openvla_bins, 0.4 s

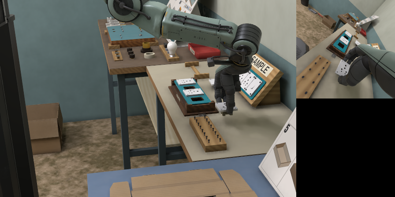R 240 16 1494, 5 93 35, -13 -35 93, 58, tips 19 18 149, 31 95 150, 8 95 150, -14 49 73. Base. Camera 619, -4 -93 -36

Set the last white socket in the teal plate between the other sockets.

119 90 135 128 158 141 96 128 124 128 128 130 128 128 130 128 128 129 128 128 128 128
